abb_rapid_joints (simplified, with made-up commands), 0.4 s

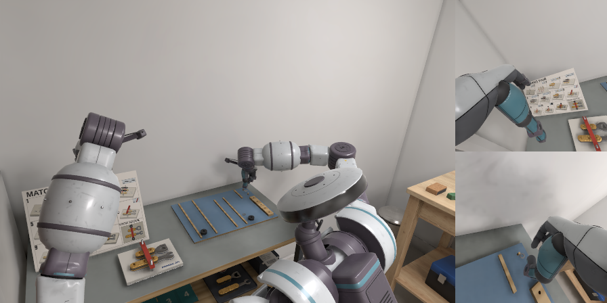R joints 148 57 -113 103 65 -98 111, 780 -431 49, 0 -2 -100, 35 -94 2, 10, tips 24 36 133, 26 80 135, 9 55 93. L joints 145 68 -55 106 82 -96 38, 659 397 449, 24 -8 -97, -97 -4 -24, 119, tips 22 14 152, 30 -130 154, 6 -130 154. Torso joints 271. Base. Camera -164 690 884, 64 -65 -40, -70 -71 3
T_ROB_R: MoveAbsJ [148.5,57.4,-112.6,102.9,65.2,-98.3,111.2], v10, fine, tool0;
T_ROB_R: g_MoveTo 10.5;
T_ROB_R: Set_thumb [24.5,36.2,132.9];
T_ROB_R: Set_index [26.4,79.5,135.0];
T_ROB_R: Set_middle [8.9,54.6,93.1];
T_ROB_L: MoveAbsJ [144.9,68.0,-54.8,105.8,82.0,-96.0,38.2], v10, fine, tool0;
T_ROB_L: g_MoveTo 119.0;
T_ROB_L: Set_thumb [21.5,13.7,151.9];
T_ROB_L: Set_index [29.9,-129.6,153.6];
T_ROB_L: Set_middle [5.8,-130.1,154.5];
Set_torso [270.8];
Set_base [0.0,0.0,0.0];

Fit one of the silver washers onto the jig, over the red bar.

T_ROB_R: MoveAbsJ [146.3,57.6,-113.1,103.1,63.4,-96.8,112.4], v80, fine, tool0;
T_ROB_R: g_MoveTo 10.6;
T_ROB_R: Set_thumb [24.4,36.3,132.9];
T_ROB_R: Set_index [26.4,79.6,135.1];
T_ROB_R: Set_middle [8.9,54.6,92.8];
T_ROB_L: MoveAbsJ [144.8,68.1,-54.8,105.9,82.0,-95.9,38.2], v10, fine, tool0;
Set_torso [272.1];
Set_base [-0.1,-0.1,0.0];
